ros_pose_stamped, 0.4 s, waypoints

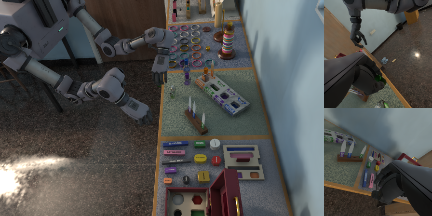R 620 -214 188, 3 1 -100, 100 0 3, 18, tips 15 30 124, 22 63 125, 5 64 125, -11 40 66, -27 38 60. L 576 66 146, 1 -14 -99, -6 99 -14, 13, tips 15 -32 124, 22 -60 125, 5 -61 125, -11 -55 122, -30 -56 110. Base. Camera 1029 -791 1083, -30 57 -77, 93 35 -11
right_pose: {position: {x: 0.6204, y: -0.2143, z: 0.1879}, orientation: {x: 0.706, y: 0.708, z: 0.014, w: 0.006}}
right_gripper: {position: 0.0182}
right_thumb: {thumb_x: 0.0148, thumb_y: 0.0302, thumb_z: 0.1244}
right_index: {index_x: 0.0219, index_y: 0.0633, index_z: 0.1252}
right_middle: {middle_x: 0.0050, middle_y: 0.0635, middle_z: 0.1249}
right_ring: {ring_x: -0.0113, ring_y: 0.0402, ring_z: 0.0661}
right_little: {little_x: -0.0270, little_y: 0.0375, little_z: 0.0598}
left_pose: {position: {x: 0.5757, y: 0.0662, z: 0.1465}, orientation: {x: -0.032, y: 0.997, z: -0.071, w: 0.003}}
left_gripper: {position: 0.0135}
left_thumb: {thumb_x: 0.0153, thumb_y: -0.0320, thumb_z: 0.1244}
left_index: {index_x: 0.0216, index_y: -0.0604, index_z: 0.1252}
left_middle: {middle_x: 0.0050, middle_y: -0.0606, middle_z: 0.1253}
left_ring: {ring_x: -0.0115, ring_y: -0.0548, ring_z: 0.1218}
left_little: {little_x: -0.0300, little_y: -0.0562, little_z: 0.1098}
base: {forward: 0.0000, left: 0.0000, turn_left: 0.000}

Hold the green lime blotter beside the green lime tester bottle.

right_pose: {position: {x: 0.6207, y: -0.2157, z: 0.1884}, orientation: {x: 0.705, y: 0.709, z: 0.019, w: 0.001}}
right_thumb: {thumb_x: 0.0148, thumb_y: 0.0302, thumb_z: 0.1239}
right_index: {index_x: 0.0217, index_y: 0.0632, index_z: 0.1252}
right_middle: {middle_x: 0.0050, middle_y: 0.0636, middle_z: 0.1249}
right_ring: {ring_x: -0.0114, ring_y: 0.0399, ring_z: 0.0659}
right_little: {little_x: -0.0270, little_y: 0.0375, little_z: 0.0593}
left_pose: {position: {x: 0.5761, y: 0.0646, z: 0.1465}, orientation: {x: -0.039, y: 0.997, z: -0.068, w: 0.004}}
left_gripper: {position: 0.0000}
left_thumb: {thumb_x: 0.0180, thumb_y: -0.0554, thumb_z: 0.1154}
left_index: {index_x: 0.0207, index_y: -0.0485, index_z: 0.1211}
left_middle: {middle_x: 0.0050, middle_y: -0.0496, middle_z: 0.1206}
left_ring: {ring_x: -0.0119, ring_y: -0.0552, ring_z: 0.1217}
left_little: {little_x: -0.0302, little_y: -0.0561, little_z: 0.1098}
base: {forward: 0.0200, left: -0.0736, turn_left: 0.135}
